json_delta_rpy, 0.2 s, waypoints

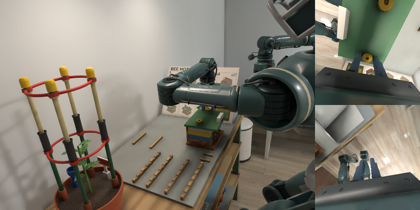R 329 -228 194, 0 1 -100, 3 -100 -1, 18. L 419 78 142, 0 0 -100, 89 46 0, 35. Base. Camera -236 798 566, 77 -51 -37, -58 -80 -11

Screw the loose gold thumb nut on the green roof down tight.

{"right": {"position": {"x": 0.8, "y": 0.4, "z": 0.6}, "rotation": {"roll": -0.1, "pitch": -0.6, "yaw": 0.3}}, "left": {"position": {"x": -0.7, "y": 0.0, "z": -0.6}, "rotation": {"roll": 0.0, "pitch": 0.0, "yaw": 23.7}}}
